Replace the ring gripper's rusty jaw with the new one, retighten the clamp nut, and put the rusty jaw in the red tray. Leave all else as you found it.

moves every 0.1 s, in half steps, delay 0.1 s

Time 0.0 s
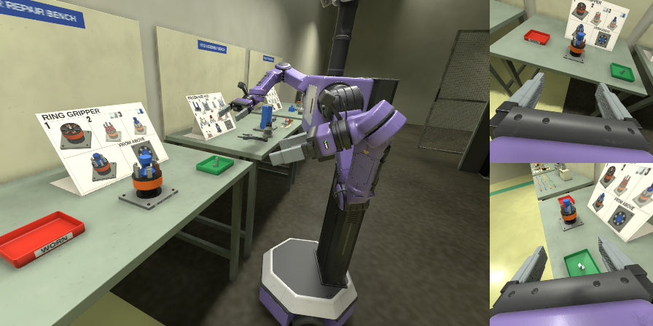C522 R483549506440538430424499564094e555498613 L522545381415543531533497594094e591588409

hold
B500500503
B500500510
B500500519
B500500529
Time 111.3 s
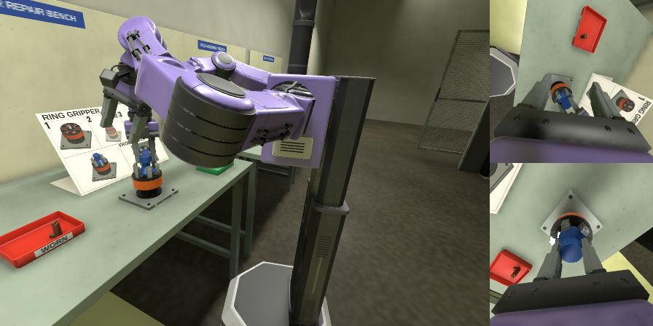C522 R421575427500600500592500539037e477499486 L425540385462592502411463526070e490515317

R501500498500638500500
R501500498500632500500
R500500500500594500500
R500500500500550500500
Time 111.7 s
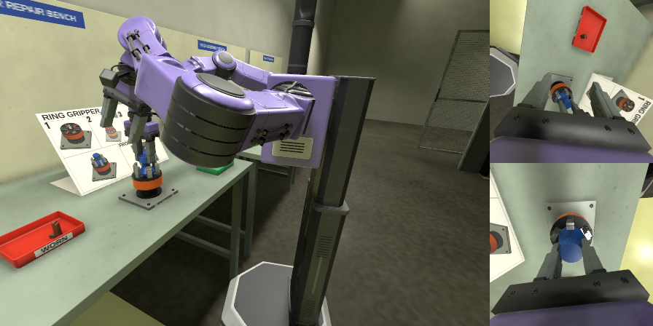C522 R421575427500600500590500457037e478498485 L425540385462592502411463526070e490515317

hold
hold
hold
hold
R501500498500500500514
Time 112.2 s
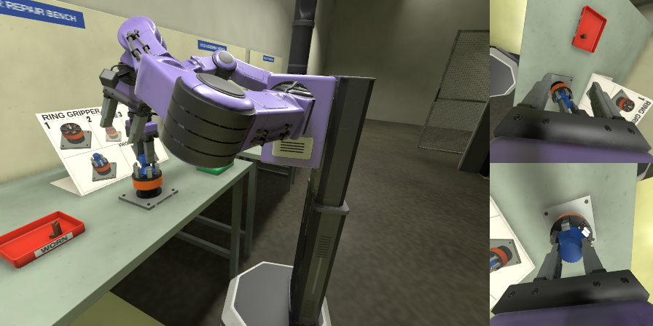C522 R421575427500600500587500450037e478497485 L425540385462592502411463526070e490515317

R501500498500500500510
hold
hold
R501500503500476500500
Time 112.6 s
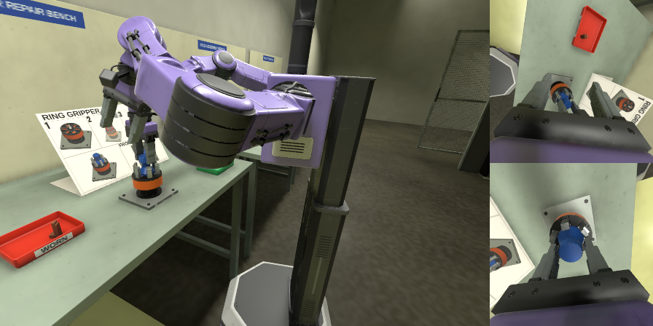C522 R421575427500600500587500450047e478498485 L425540385462592502411463526070e490515317

R499500502500432500500
R499500502500392500500
R500500500500370500500
R500498500500364500500
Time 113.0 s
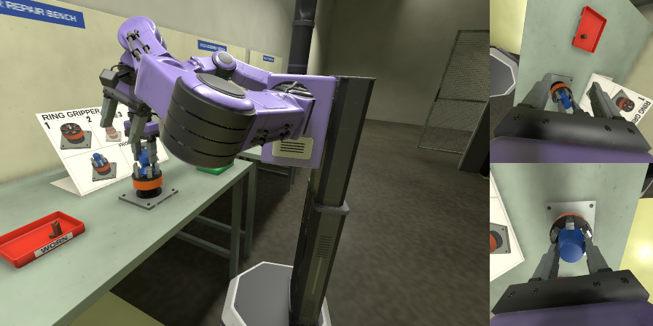C522 R421575427500600500599500489047e477499486 L425540385462592502411463526070e490515317

R500500500500362500500e499502502
R500500500500360500500
R500500500500360500500
R502500501500360500500
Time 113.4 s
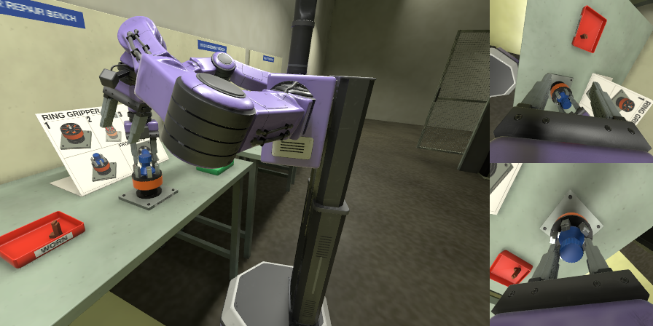C522 R421575427500600500576500565047e477499486 L425540385462592502411463526070e490514317

R500500500500360500500
R500500500500360500500
R500498500500360500500
R500500500500362500500
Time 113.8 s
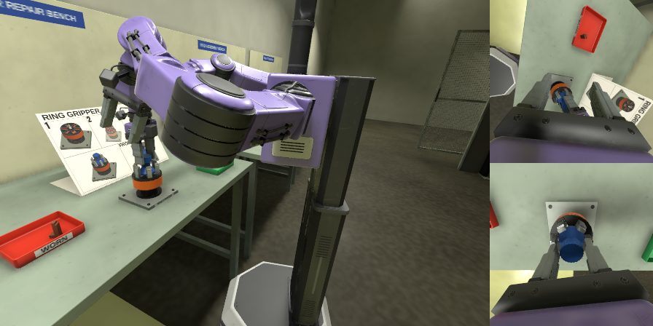C522 R421575427500600500504500600047e476501487 L425540385462592502411463526070e490515317

R500500500500362500500
R500500500500360500500
R500498500500360500500e499500502
R502500501500360500500
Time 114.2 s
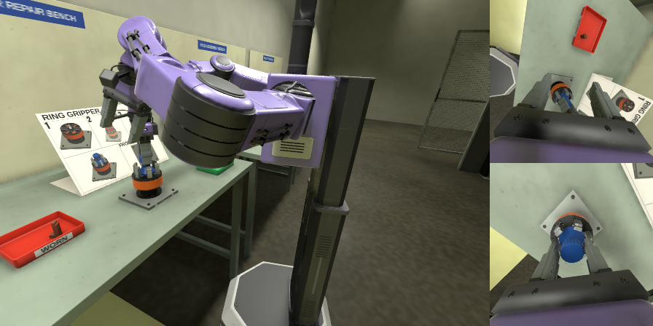C522 R421575427500600500429500571047e476501488 L425540385462592502411463526070e490514317

R502500501498360499500
R500500500498360499500
R499500502500360500500
R500500500500362500500
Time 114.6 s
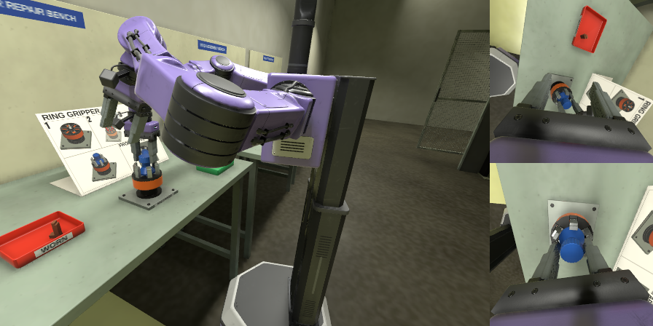C522 R421575427500600500400500496047e475502489 L425540385462592502411463526070e490514317

R500500500500362500500
R500500500500360500500
R500500500500360500500
R500500500500360500500e502498496
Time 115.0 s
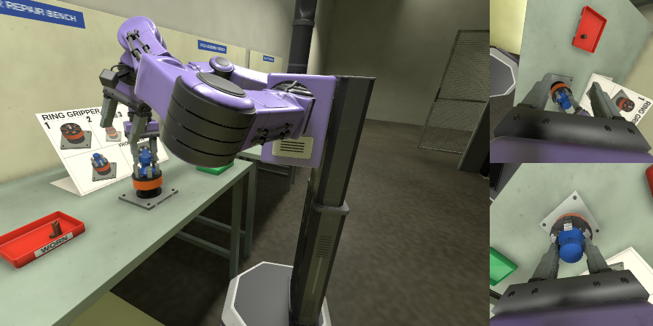C522 R421575427500600500435500424047e475503489 L425540385462592502411463526070e490514317

R500500500500360500500
R500498500500386500500
R502498501500430500500
hold
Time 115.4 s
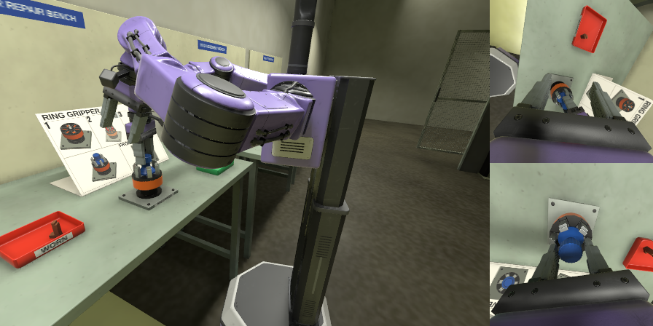C522 R421575427500600500504500400047e475503489 L425540385462592502411463526070e490515317

hold
R499500502500498500460
R500500500500500500460
R500500500500500500463
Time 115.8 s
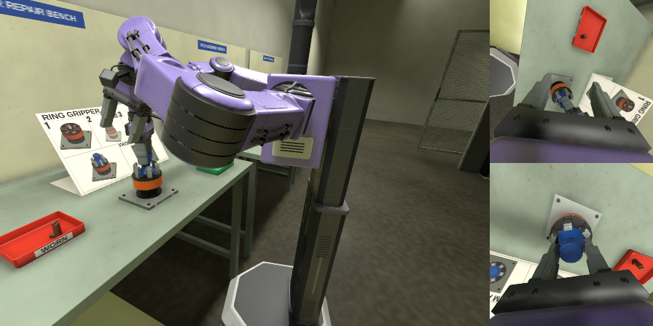C522 R421575427500600500512500401037e475503489 L425540385462592502411463526070e490515317

hold
R500500500500524500500
R500500500500568500500
R500500500500608500500
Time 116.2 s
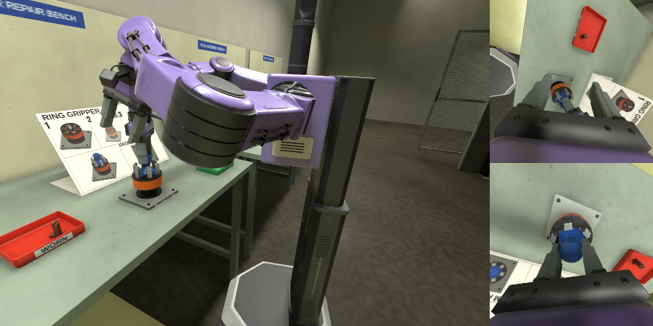C522 R421575427500600500504500400037e475503489 L425540385462592502411463526070e490515317

R500500500500630500500
R500500500500638500500
R500500500500640500500
R500500500500640500500e502492492
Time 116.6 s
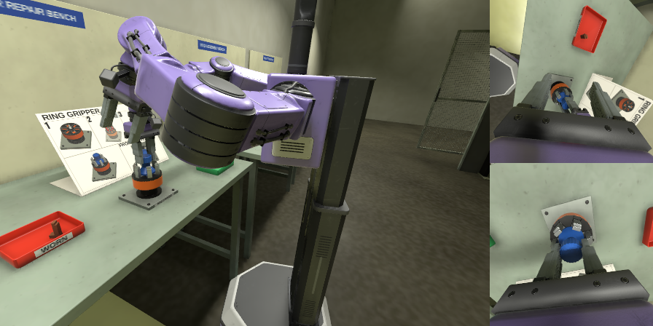C522 R421575427500600500444500417037e475503489 L425540385462592502411463526070e490515317

R500500500500640500500
R500500500500638500500
R500500500500638500500
R500500500500640500500
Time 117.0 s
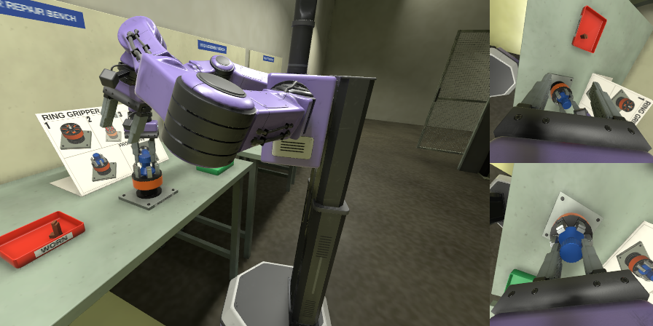C522 R421575427500600500400500495037e476501488 L425540385462592502411463526070e490514317

R500500500500640500500
R500500500500640500500
R500500500500640500500
R500500500500640500500
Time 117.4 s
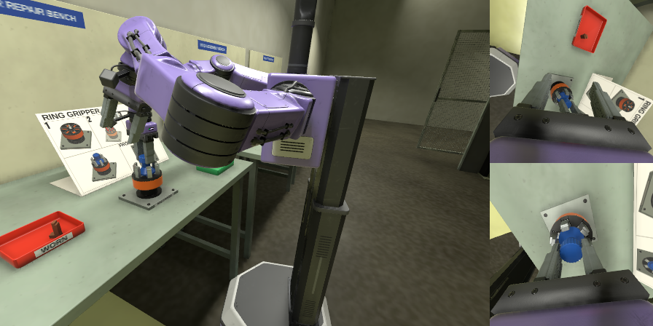C522 R421575427500600500429500570037e476501488 L425540385462592502411463526070e490514317

R500500500500640500500e503492493
R501500498500640500500
R501500498500640500500
R501500498500640500500
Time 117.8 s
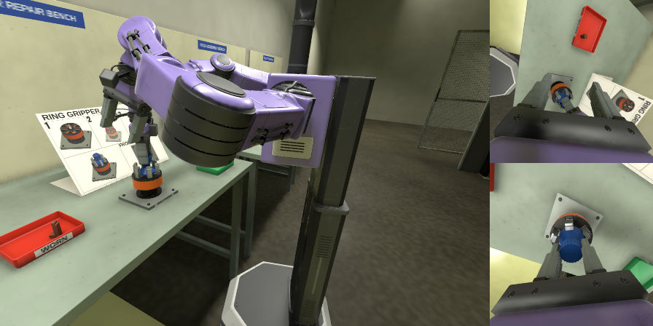C522 R421575427500600500503500600037e476500487 L425540385462592502411463526070e490514317

R501500498500638500500
R501500498500638500500
R501500498500640500500
R501500498500640500500e506490492
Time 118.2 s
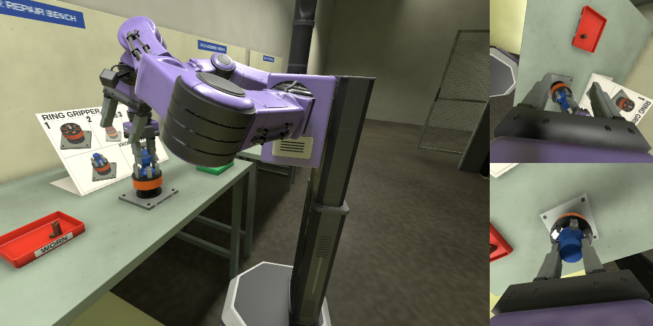C522 R421575427500600500568500573037e476500487 L425540386462592502411463526070e490514317

R501500498500640500500
R501500498500640500500
R501500498500640500500
R501500498500614500500
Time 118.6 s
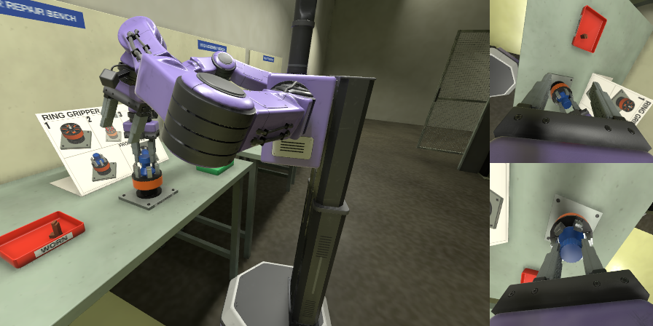C522 R421575427500600500600500499037e477498485 L425540385462592502411463526070e490514317

R501500498500570500500
R501500498500532500500
hold
hold
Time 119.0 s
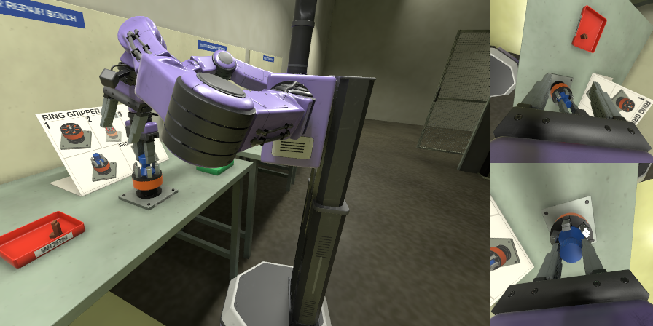C522 R421575427500600500587500450037e477498485 L425540385462592502411463526070e490514317

hold
R501500498500498500515
R501500498500498500510
hold
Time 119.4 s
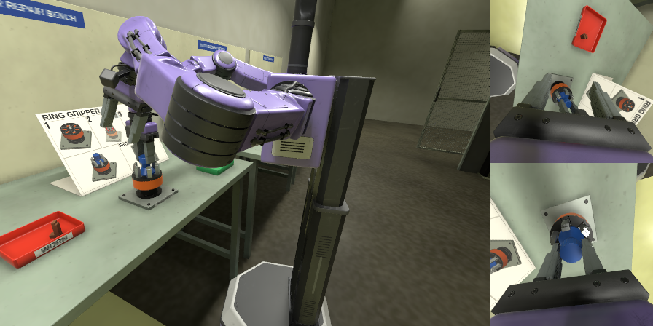C522 R421575427500600500586500450052e477498485 L425540385462592502411463526070e490514317

hold
R499500502500492500500
R499500502500454500500
R499500502500410500500
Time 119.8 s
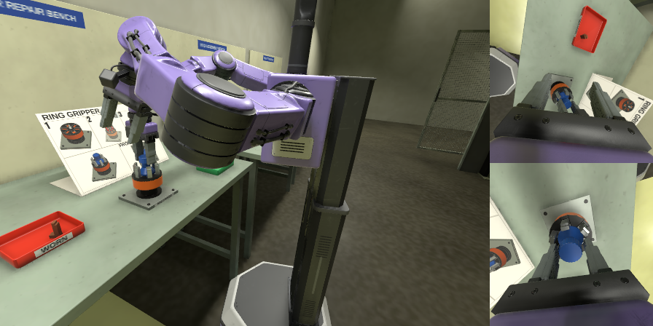C522 R421575427500600500588500453047e477498485 L425540385462592502411463526070e490514317

R500500500500378500500
R500500500500366500500
R500500500500362500500
R500500500500362500500
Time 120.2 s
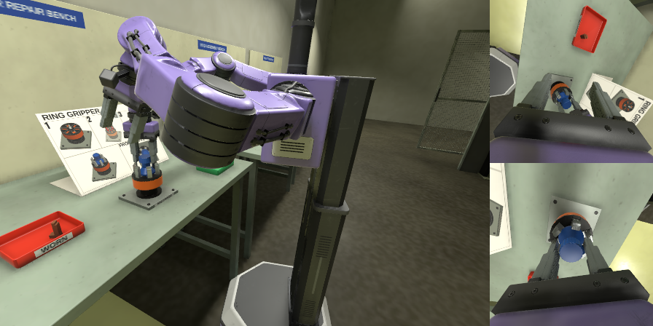C522 R421575427500600500598500519047e477499486 L425540385462592502411463526070e490514317

R502498501500360500500e499500502
R500500500500360500500
R500500500500360500500
R500500500500360500500
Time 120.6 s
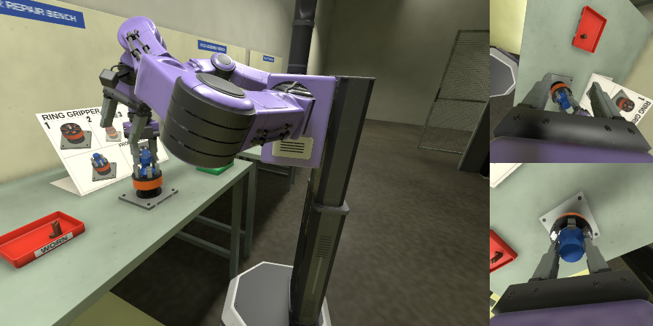C522 R421575427500600500553500585047e476500486 L425540385462592502411463526070e490515317

R500500500500360500500
R500500500500360500500
R502500501498362499500
R499498502498362499500
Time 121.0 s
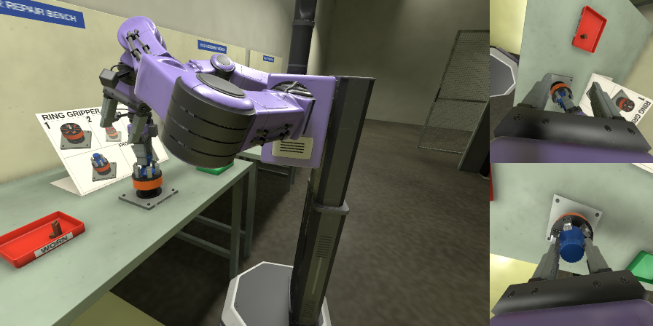C522 R421575427500600501483499599047e476501487 L425540385462592502411463526070e490515317

R500498500498360499500
R500500500500360500500e500500500
R500500500500360500500
R500500500500360500500
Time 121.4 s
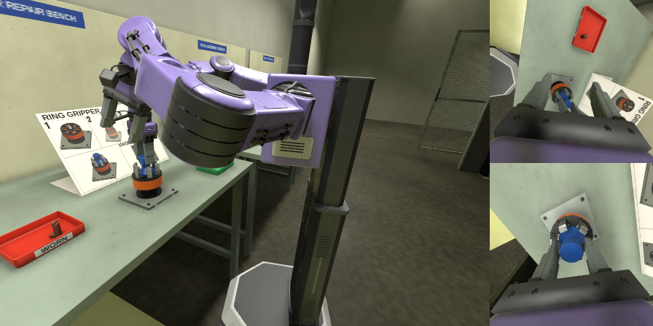C522 R421575427500600500416500555047e476502488 L425540385462592502411463526070e490514317

R500500500500360500500
R500500500500360500500
R502500501500362500500
R502500501500362500500
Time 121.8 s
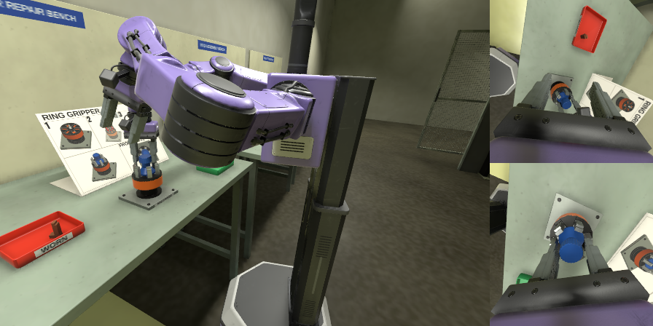C522 R421575427500600500406500466047e475502488 L425540385462592502411463526070e490514317

R502500501500360500500
R500500500500360500500
R500500500501360498500
R499500502501368498500
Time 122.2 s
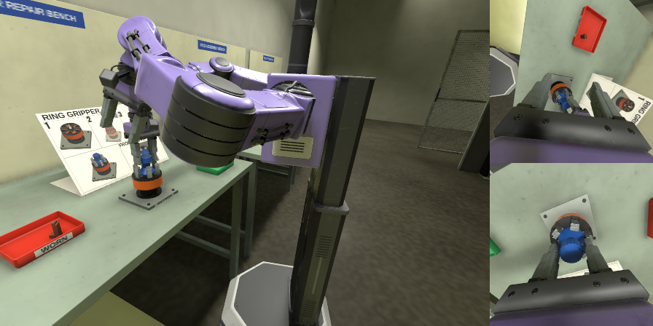C522 R421575427500600500461500408047e475503489 L425540385462592502411463526070e490514317

R500500500500406500500
R500500500498450499500
hold
R500500500500496500460
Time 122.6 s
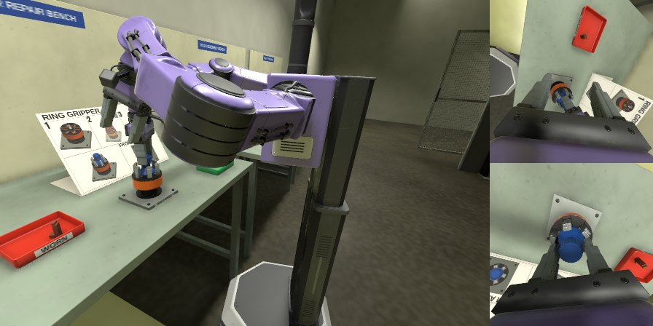C522 R421575427500600500510500401047e475504489 L425540385462592502411463526070e490514317

R500500500500500500460
R500500500500500500460
R500500500500500500490
R500500500500508500490e503492495
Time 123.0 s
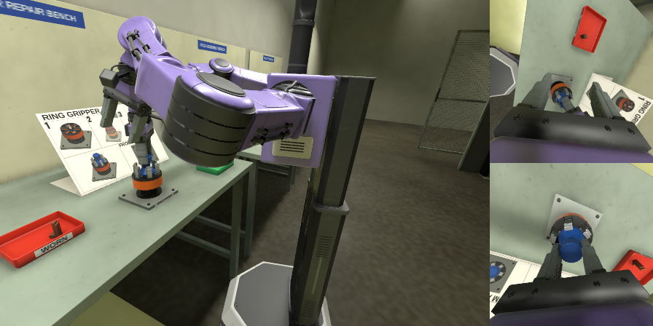C522 R421575427500600500512500401037e475504489 L425540385462592502411463526070e490514317

R500500500500546500490e503492495
R500500500500590500500
R500500500500622500500
R501500498500634500500
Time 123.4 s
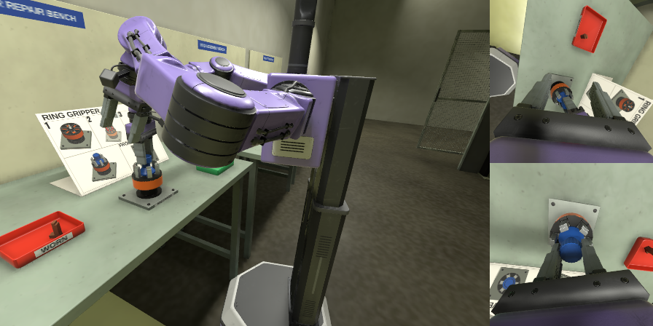C522 R421575427500600500471500404037e475503489 L425540385462592502411463526070e490514317

R501500498500638500500
R501500498500640500500
R501500498500640500500
R501500498500640500500
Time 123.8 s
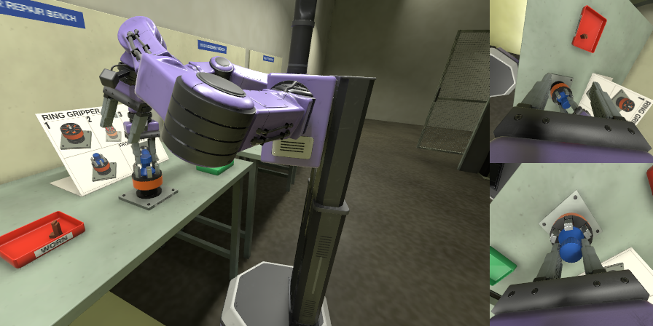C522 R421575427500600500410500456037e475503489 L425540385462592502411463526070e490514317

R501500498500640500500
R500500500500640500500e503490493
R500500500500640500500
R501500498500640500500
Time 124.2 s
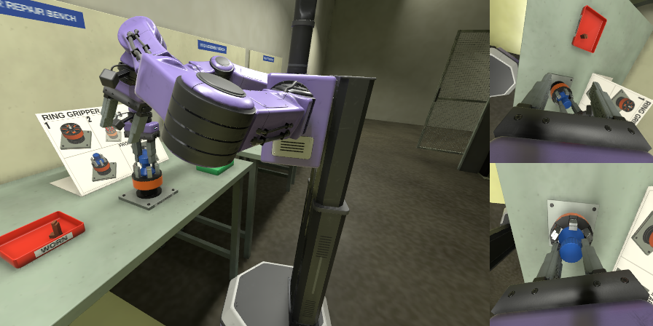C522 R421575427500600500407500536037e476501488 L425540385462592502411463526070e490514317

R501500498500640500500
R501500498500640500500
R501500498500638500500
R501500498500638500500
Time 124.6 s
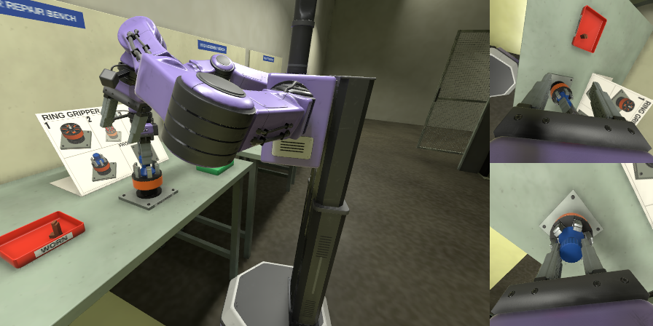C522 R421575427500600500463500593037e476501488 L425540385462592502411463526070e490514317

R501500498500640500500
R500500500500640500500
R500500500500640500500
R500500500500640500500e504492491
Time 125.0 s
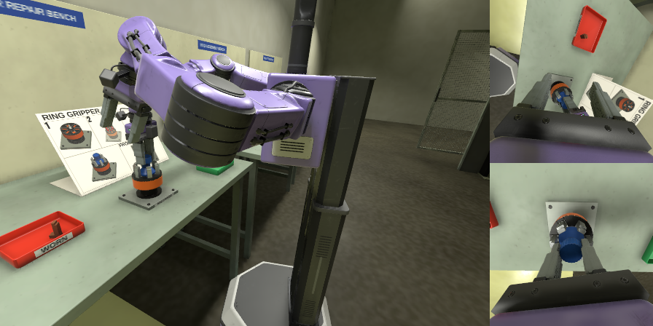C522 R421575427500600500543500590037e476500487 L425540385462592502411463526070e490514317

R500500500500640500500
R501500498500640500500
R501500498500640500500
R501500498500640500500
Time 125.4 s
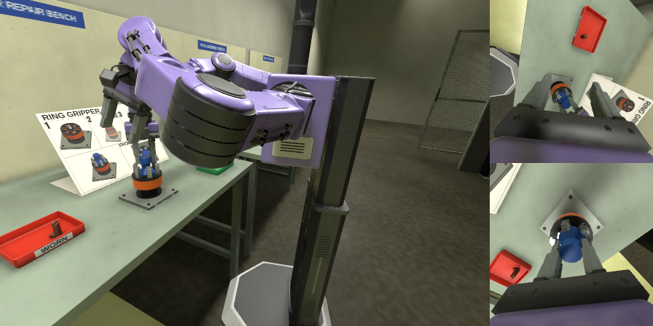C522 R421576427500600500595500530037e477499486 L425540385462592502411463526070e490515317

R501500498500640500500
R501500498500632500500
R500500500500598500500
hold
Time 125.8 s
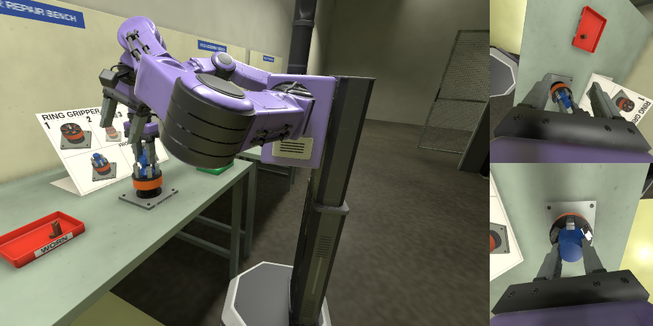C522 R421576427500600500593500463037e477499485 L425540385462593502411463526070e490515317

hold
hold
hold
hold
R502498501500504500518
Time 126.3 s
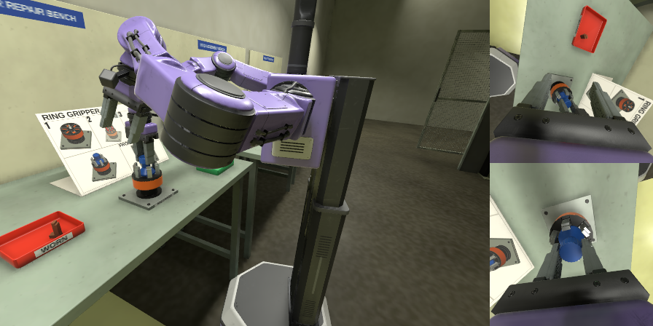C522 R421576427500600500587500451037e477499485 L425540385462592502411463526070e490515317

hold
hold
hold
R499496502500500500505
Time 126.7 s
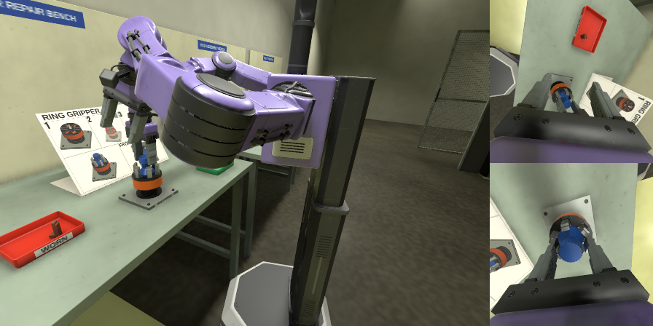C522 R421575427500600500586500450055e477498485 L425540385462592502411463526070e490515317

R500490500500498500500
R500480500500494500500
R502466501500486500500
R499456506499480502534
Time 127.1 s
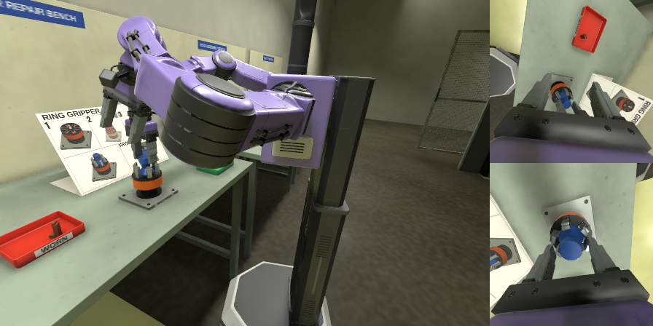C522 R421573427500600500587500452060e477498485 L425540385462592502411463526070e490515317

R498454513497474507500e509460522
R496460527495476515500
R493470546490482524500
R492476567489490532500
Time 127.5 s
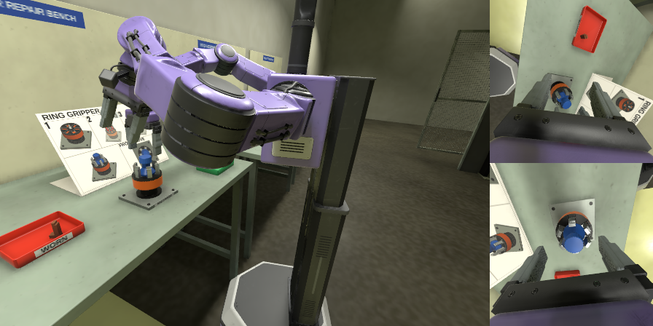C522 R420566430494600498593505464094e479492489 L425540385462592502411463526070e490514317

R491478587487494536500
R494478604490496535500
R495478615492498530500
R497480621497498525500
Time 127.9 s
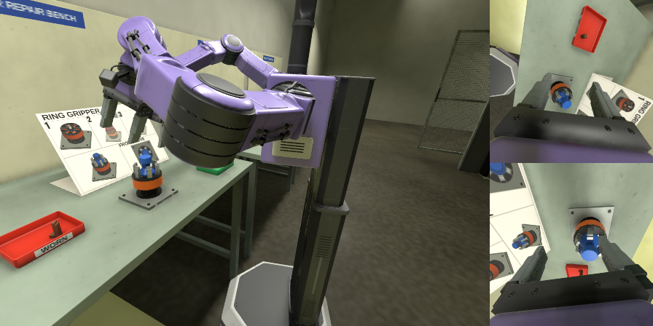C522 R419562447472596491591523467094e485479512 L425540385462592502411463526070e490515317

R495480620499498521500
R496484605500498518500
R497488581500500513500
R500492551500500509500
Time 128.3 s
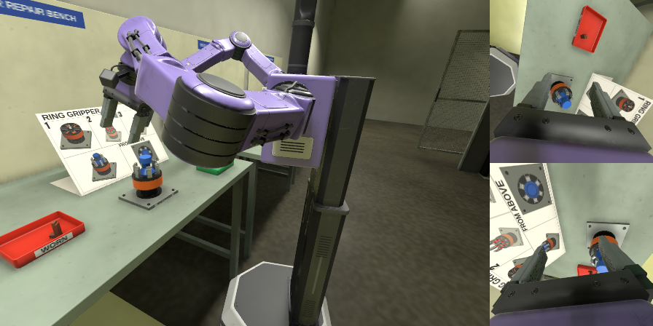C522 R418559466461591489588534467094e493475527 L425540386462592502411463526070e490515317

hold
hold
hold
hold
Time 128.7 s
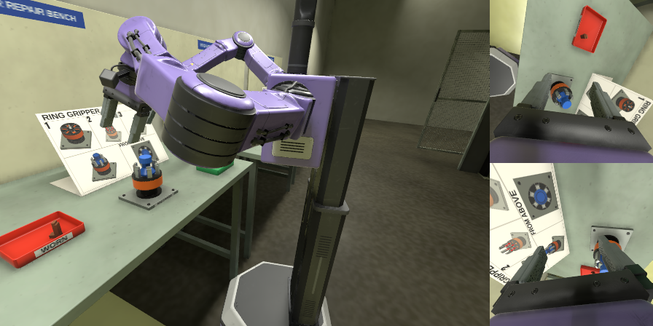C522 R418559469459591489588535467094e494475530 L425540385462592502411463526070e490514317

hold
hold
R500500500
hold
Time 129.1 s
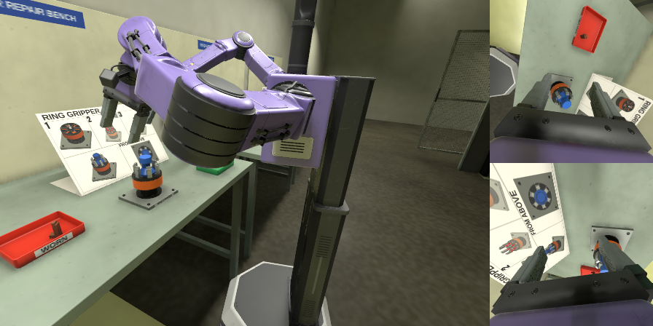C522 R418559469459591489588535467094e494475529 L425540385462592502411463526070e490514317

hold
hold
hold
hold
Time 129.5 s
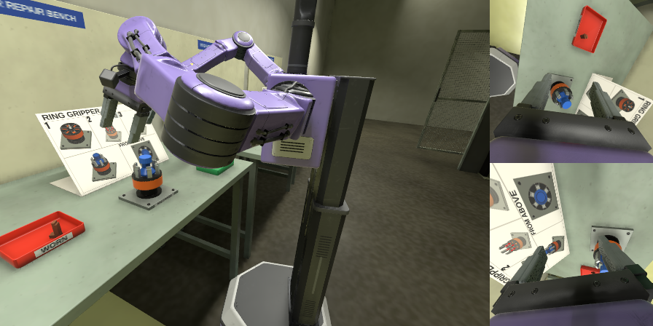C522 R418559469459591489588535467094e494475529 L425540385462592502411463526070e490514317

done
